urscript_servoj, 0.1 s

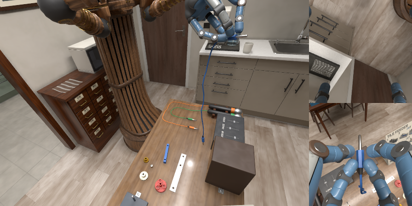R joints 52 108 -79 103 60 -80 -152, 864 -310 628, 75 -24 -61, -63 -54 -56, 21, tips 0 -27 179, 27 0 179, 7 13 176, -13 -6 176. L joints -16 108 74 113 -112 -97 -10, 469 568 528, 0 0 -100, 0 -100 0, 195, tips 0 110 179, 110 0 179, 0 -110 179, -110 0 179. Torso joints 420. Base. Camera 985 -786 754, -53 56 -63, 77 62 -10
servoj([0.9074, 1.8872, -1.3733, 1.7977, 1.0554, -1.3891, -2.6461]) # right
rq_move(228) # right
set_thumb([0.000, -0.027, 0.179]) # right
set_index([0.027, 0.000, 0.179]) # right
set_middle([0.007, 0.013, 0.176]) # right
set_ring([-0.013, -0.006, 0.176]) # right
servoj([-0.2850, 1.8794, 1.2915, 1.9650, -1.9623, -1.6971, -0.1779]) # left
rq_move(0) # left
set_thumb([0.000, 0.110, 0.179]) # left
set_index([0.110, 0.000, 0.179]) # left
set_middle([0.000, -0.110, 0.179]) # left
set_ring([-0.110, 0.000, 0.179]) # left
set_torso([0.420])
set_base([0.000, 0.000, 0.0000])

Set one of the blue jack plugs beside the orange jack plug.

servoj([0.9261, 1.8833, -1.3695, 1.8284, 1.0527, -1.3936, -2.6340]) # right
rq_move(248) # right
set_middle([-0.002, 0.001, 0.169]) # right
set_ring([-0.002, 0.002, 0.169]) # right
